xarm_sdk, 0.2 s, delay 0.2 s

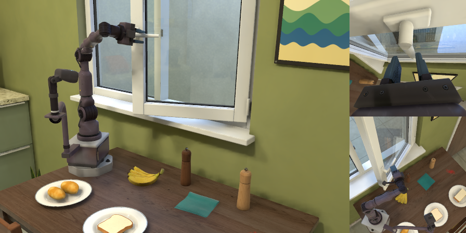R 302 -71 713, 67 72 -19, 11 16 98, 35. Camera 680 -1630 802, -13 95 -28, 99 14 2
arm.set_servo_cartesian([302.3, -71.4, 713.3, 100.8, 1.7, 137.2])
arm.set_gripper_position(314)

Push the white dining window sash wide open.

arm.set_servo_cartesian([219.8, -50.4, 703.7, 105.6, -0.9, 120.0])
arm.set_gripper_position(175)
